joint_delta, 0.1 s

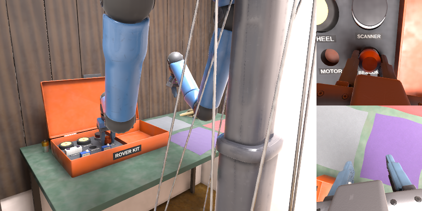R joints 18 11 122 -24 -113 39, 462 -427 244, 16 -44 -88, -94 -34 0, 63. L joints -26 23 72 -3 -81 12, 579 -21 58, 24 -7 -97, -26 -97 0, 38. Torso joints 735. Base. Camera -341 534 492, 69 -68 -24, -70 -72 1

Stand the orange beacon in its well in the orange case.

L498498502496504501515
